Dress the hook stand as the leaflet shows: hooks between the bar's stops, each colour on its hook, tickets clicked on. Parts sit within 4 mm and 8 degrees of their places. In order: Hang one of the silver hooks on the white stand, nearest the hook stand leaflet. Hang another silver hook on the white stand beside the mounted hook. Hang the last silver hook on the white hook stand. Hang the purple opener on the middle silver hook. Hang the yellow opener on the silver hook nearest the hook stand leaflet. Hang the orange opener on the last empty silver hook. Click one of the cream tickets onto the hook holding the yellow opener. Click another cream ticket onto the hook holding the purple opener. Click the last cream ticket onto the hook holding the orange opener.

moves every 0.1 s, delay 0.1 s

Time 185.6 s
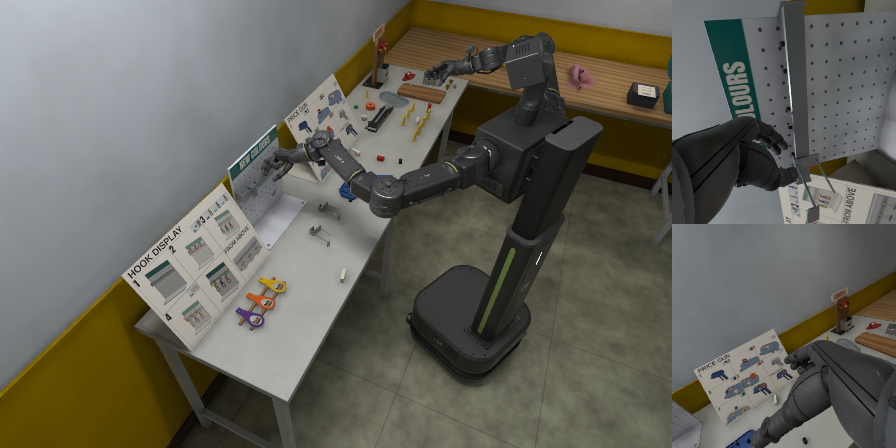C545 R589687630422554470469507595081t513490603i518589604m503590605r489590602l476588586e691675664 L449726537445558440579512439028t513469605i517430605m503428606r493472556l483471551e538707489

hold
hold
Li500497501m500497500
hold
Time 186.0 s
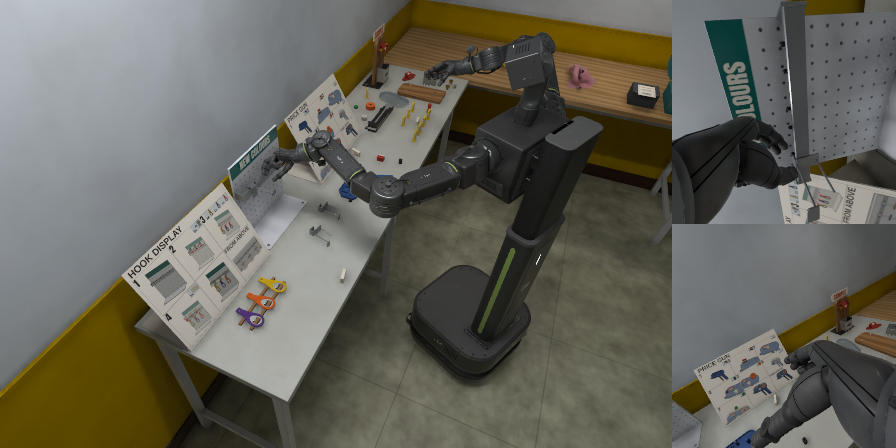C545 R589687630422554470469507595081t513490603i518589604m503590605r489590602l476588586e691675664 L449726537445558440579512439028t513469605i517430605m503427606r493472556l483471551e538707490

Li500496501
Li501498500
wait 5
L504497501501502500500
L507496502503504498500
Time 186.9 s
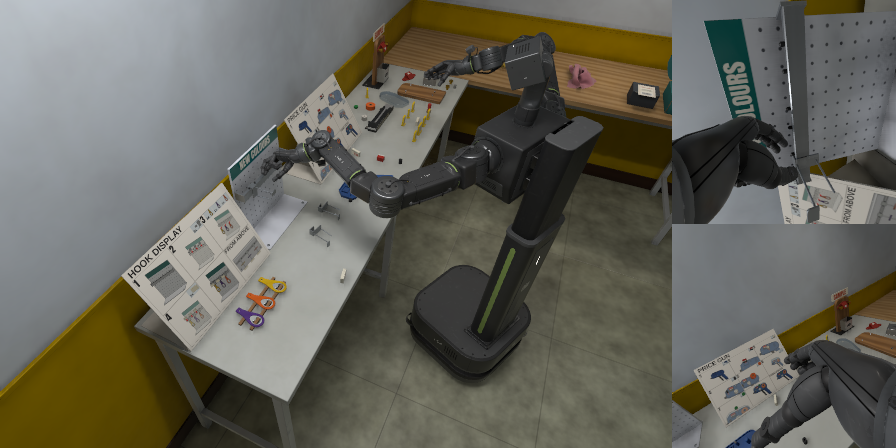C545 R589687630422554470469507595081t513490603i518589604m503590605r489590602l476588586e691675664 L449726537445559441578512439031t513469605i518426606m503425606r493472556l483471551e538707489

L511495503506508496500
L514495504509511494500
L517496505512513492500
L519497505514514491500
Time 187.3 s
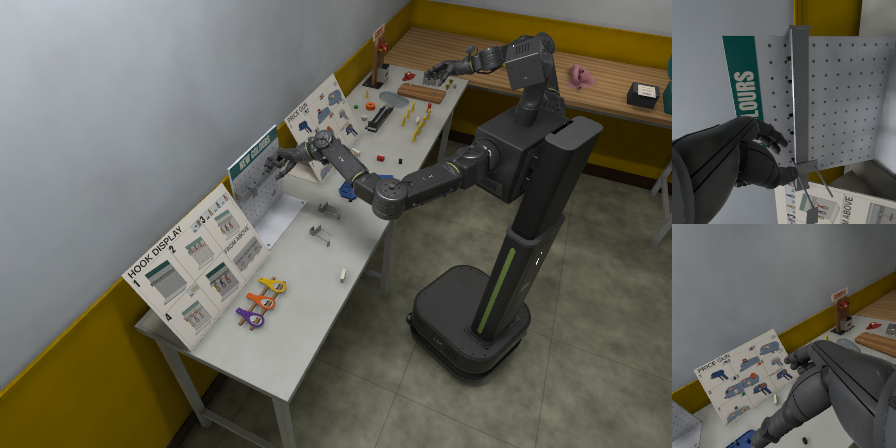C545 R589687630422554470469507595081t513490603i518589604m503590605r489590602l476588586e691675664 L453725539442567452572514432031t513469605i518426606m503425606r493472556l483471551e541705485

L519500506516515489500
L519504507517514488500
L519507507517513487500
L519509507518511486500
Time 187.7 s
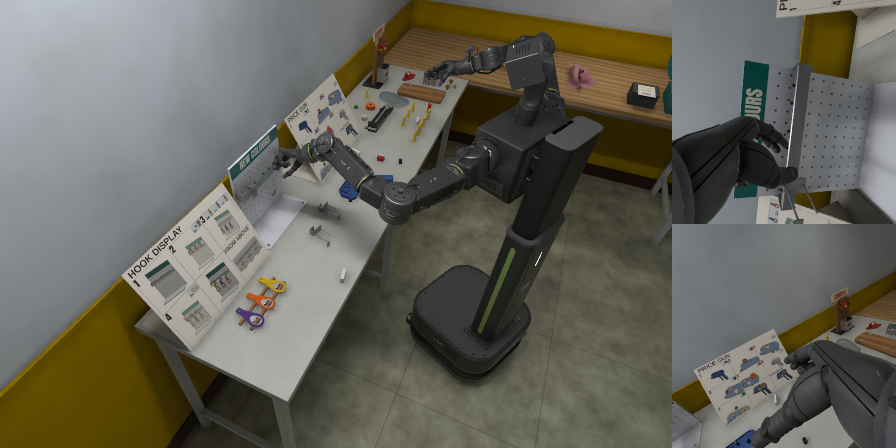C545 R589687630422554470469507595081t513490603i518589604m503590605r489590602l476588586e691675664 L459727542446580475562518424031t513469605i518426606m503425606r493472556l483471551e545703478

L519512506518510485500
L518514506519508485500
L518516506519507485500
L518518506519505484500
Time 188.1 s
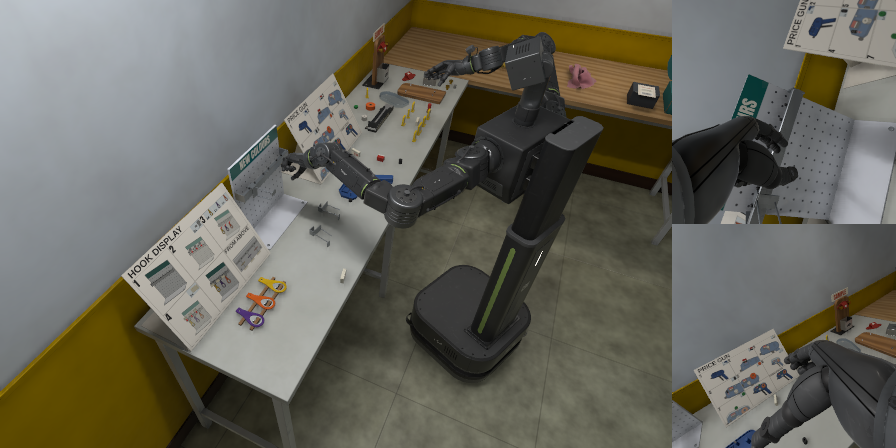C545 R589687630422554470469507595081t513490603i518589604m503590605r489590602l476588586e691675664 L465732545459591499558525422031t513469605i518426606m503425606r493472556l483471551e549702474

L518520506519503484500
L518523506519501483500
L518525507519499484500e503504495
L518527507519497484500
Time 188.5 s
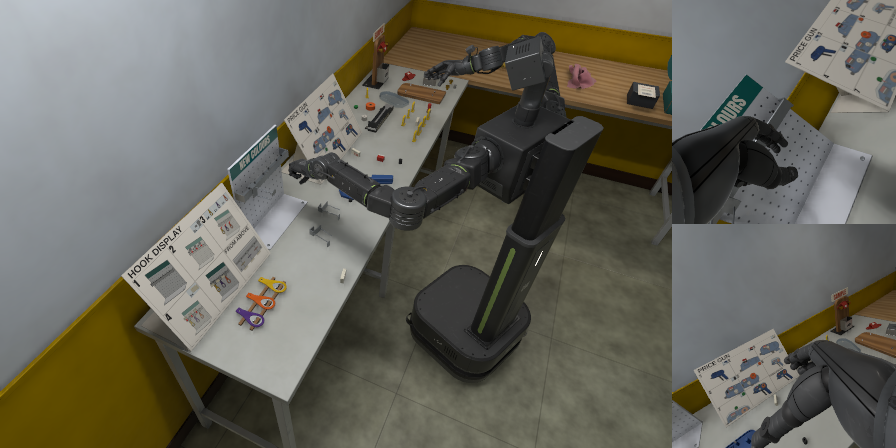C545 R589687630422554470469507595081t513490603i518589604m503590605r489590602l476588586e691675664 L472740548476595520561531427031t513469605i518426606m503425606r493472556l483471551e551702472

L518529507518495484500
L519532507518493484500
L520535508517490485500
L519536507516489487500
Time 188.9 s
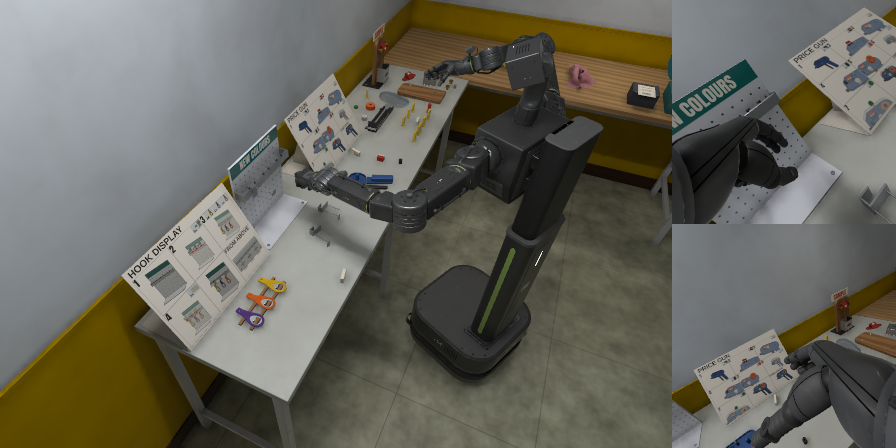C545 R589687630422554470469507595081t513490603i518589604m503590605r489590602l476588586e691675664 L478751552491592539572533439031t513469605i518426606m503425606r493472556l483471551e552703471

L517531506513490489500
L513524504509492492500
L510519504506493495500
L509516503506494496500
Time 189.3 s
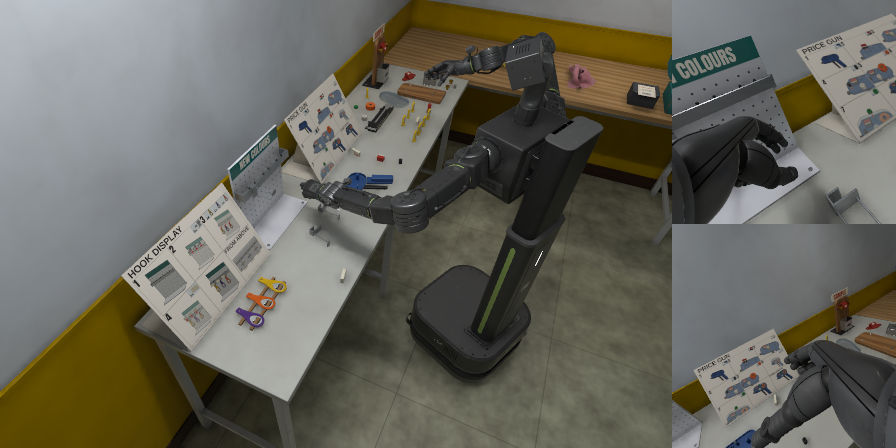C545 R589687630422554470469507595081t513490603i518589604m503590605r489590602l476588586e691675664 L482760554495587550581532452031t513469605i518426606m503425606r493472556l483471551e552703471

Re499500499 L510516504506495496500e492487509
Re499499500 L511521505506493495500e488483514
L514531506507489494500e486488517
L513535505507488494500e486500517
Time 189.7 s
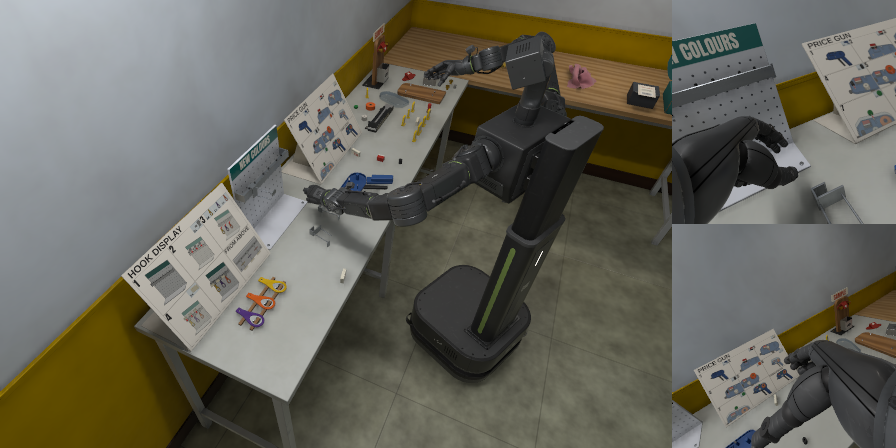C545 R589687630422554470469507595081t513490603i518589604m503590605r489590602l476588586e691675664 L486767556496583556587531461031t513469605i518426606m503425606r493472556l483471551e549699475

L512531503505489495500e491508510
L508521501503493496500e494508507
L505510500502496498500e497506503
hold
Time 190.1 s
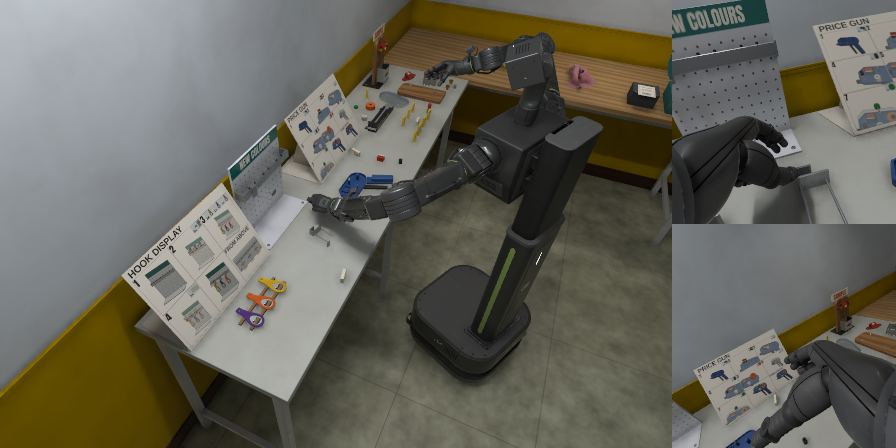C545 R589687630422554470469507595081t513490603i518589604m503590605r489590602l476588586e691675664 L488775557494580560592528472031t513469605i518426606m503425606r493472556l483471551e546701477

hold
hold
L502500500
L503503502
L504507504
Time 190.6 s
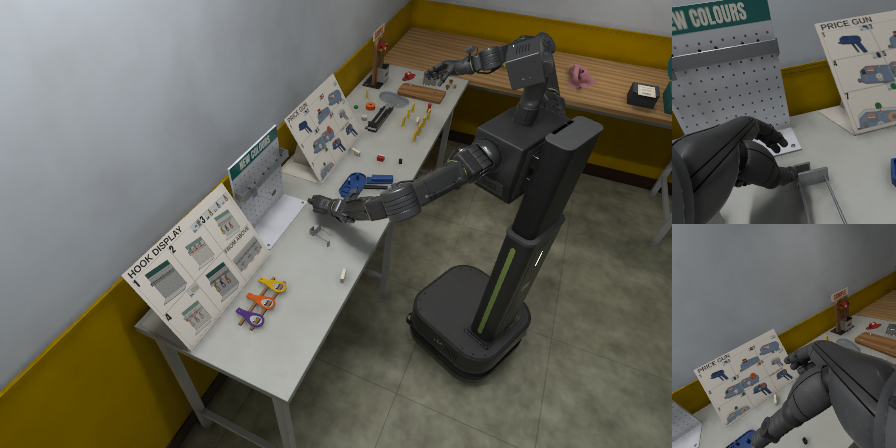C545 R589687630422554470469507595081t513490603i518589604m503590605r489590602l476588586e691675664 L488776557493580560592529472031t513469605i518426606m503425606r493472556l483471551e546701477

L505513507
L506518510499500501500
L506518510
L506516509
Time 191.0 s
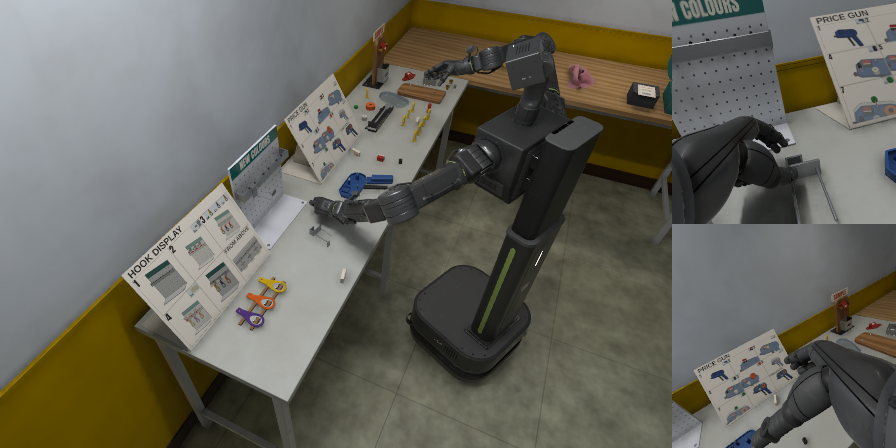C545 R589687630422554470469507595081t513490603i518589604m503590605r489590602l476588586e691675664 L490781560493580560592529472031t513469605i518426606m503425606r493472556l483471551e545706479

L505511506
L504507504
hold
hold
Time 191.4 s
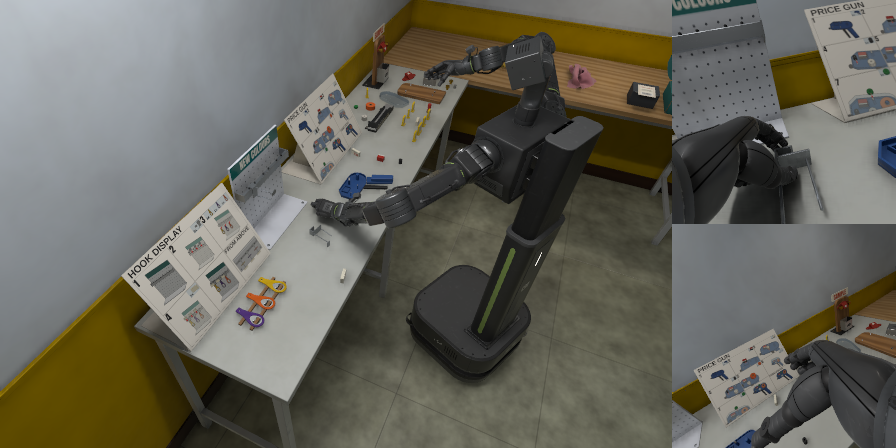C545 R589687630422554470469507595081t513490603i518589604m503590605r489590602l476588586e691675664 L491784562493580560591529472030t513468604i518426606m503425606r493472556l483471551e544709480

L501501501t499504500
Lt498507501
Lt498507500
hold
Lt500496499i500506500m500506500
Lt503485495
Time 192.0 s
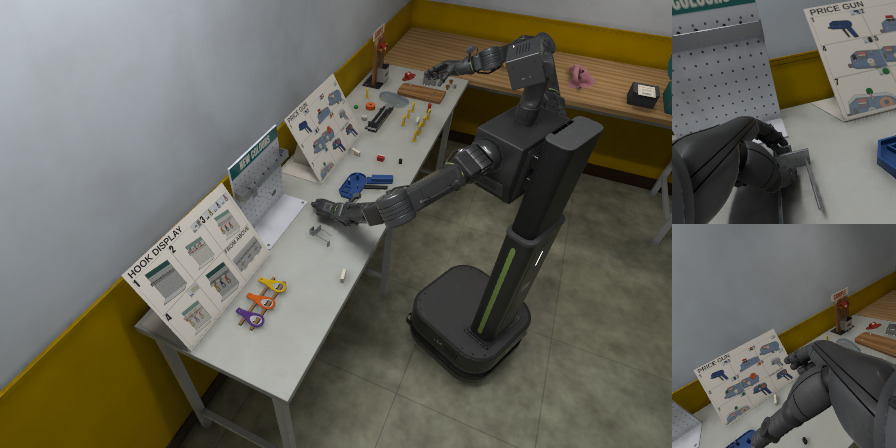C545 R589687630422554470469507595081t513490603i518589604m503590605r489590602l476588586e691675664 L491785562493580559591529472029t513469603i518427606m503426606r493472556l483471551e544709480

hold
Li500503500
Lt501493497
Lt501492496i499505499m500503499
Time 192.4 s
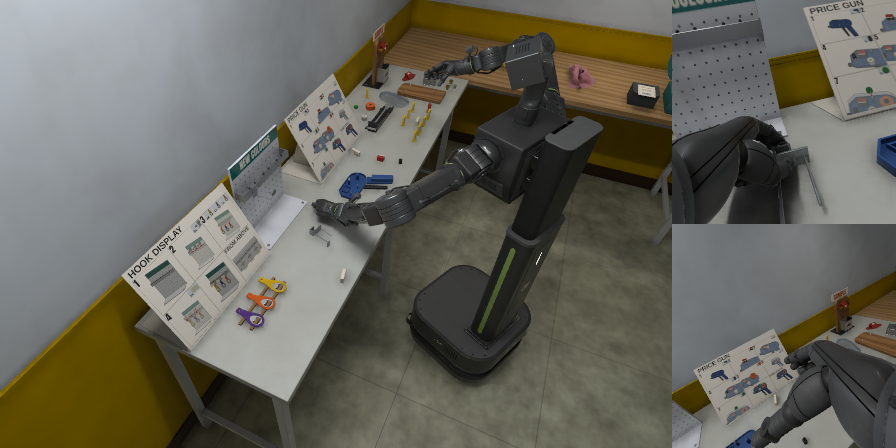C545 R589687630422554470469507595081t513490603i518589604m503590605r489590602l476588586e691675664 L491785562493580559592529472016t515458600i518430606m503430606r493472556l483471551e544709480

Lt501491496m500504499
Lt502490495i498507499
Lm500505499
Li500507500
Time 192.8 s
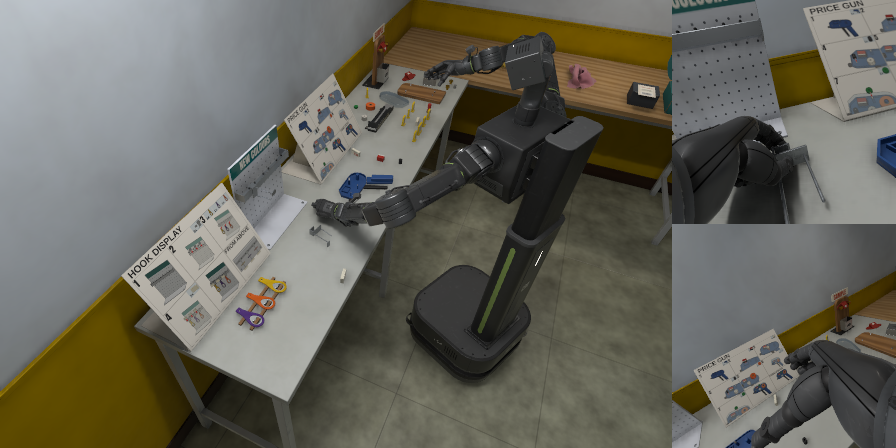C545 R589687630422554470469507595081t513490603i518589604m503590605r489590602l476588586e691675664 L491785562493580559592529472014t516457600i516430605m503431605r493472556l483471551e544709480

hold
hold
L501497499
L501494499
